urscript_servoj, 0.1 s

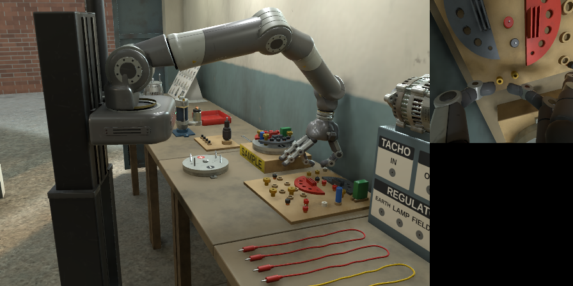R joints -3 72 39 68 -62 69 -154, 658 276 841, -9 0 -100, -100 -1 9, 21, tips 0 -23 158, 30 124 157, 0 21 160, -30 124 157. Torso joints 844. Base. Camera 256 -1108 1353, 2 96 -29, 100 -3 -1
servoj([-0.0495, 1.2608, 0.6843, 1.1873, -1.0809, 1.2058, -2.6832])
rq_move(220)
set_thumb([0.000, -0.023, 0.158])
set_index([0.030, 0.124, 0.157])
set_middle([0.000, 0.021, 0.160])
set_ring([-0.030, 0.124, 0.157])
set_torso([0.844])
set_base([0.000, 0.000, 0.0000])

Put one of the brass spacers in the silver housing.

servoj([-0.0542, 1.2802, 0.6781, 1.1750, -1.0823, 1.1939, -2.6814])
set_index([0.030, 0.125, 0.157])
set_base([0.000, 0.000, 0.0002])
